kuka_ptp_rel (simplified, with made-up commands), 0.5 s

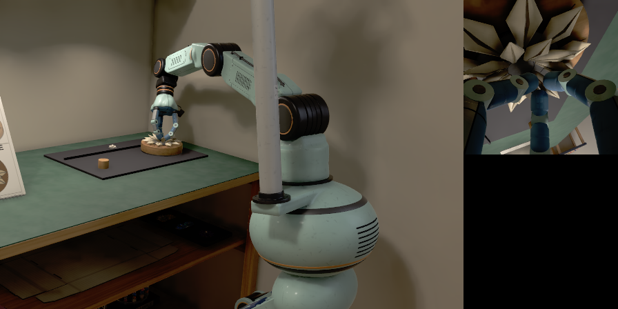R joints 15 58 41 18 98 -170, 547 -84 63, -37 36 -86, -79 36 49, 8, tips 0 -11 145, 11 5 145, -11 5 145. Torso joints 188. Base. Camera -804 1252 518, 60 -76 -25, -77 -63 9

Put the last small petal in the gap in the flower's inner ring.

PTP_REL {A1 0.00, A2 0.06, A3 -0.04, A4 0.00, A5 -0.02, A6 -0.01}
GRIP(11.8)
SET_thumb({thumb_x 0.0, thumb_y -4.0, thumb_z 1.0})
SET_index({index_x 4.7, index_y 2.3, index_z 2.3})
SET_middle({middle_x -4.5, middle_y 2.0, middle_z 2.0})
